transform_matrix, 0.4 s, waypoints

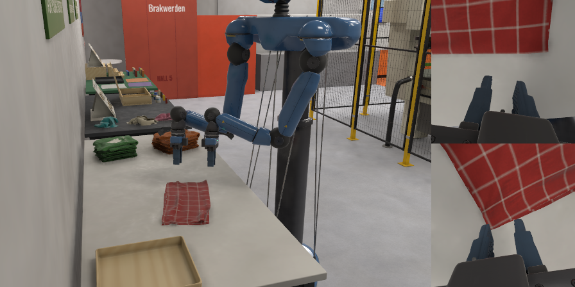R 460 -238 127, 13 9 -99, 78 60 16, 30. L 361 -110 126, 12 10 -99, -78 -60 -16, 30. Base. Camera 1540 1196 800, -64 -70 -31, -73 68 0
right matrix: -0.608 0.783 0.129 0.460 0.794 0.601 0.092 -0.238 -0.006 0.158 -0.987 0.127; gripper: 0.030
left matrix: 0.607 -0.785 0.124 0.361 -0.795 -0.599 0.098 -0.110 -0.003 -0.158 -0.987 0.126; gripper: 0.030
base: 0.000 0.000 0.000

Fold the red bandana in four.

right matrix: -0.608 0.783 0.129 0.460 0.794 0.601 0.092 -0.238 -0.006 0.158 -0.987 0.126
left matrix: 0.607 -0.785 0.124 0.361 -0.795 -0.599 0.098 -0.109 -0.003 -0.158 -0.987 0.126
base: -0.020 -0.076 0.114
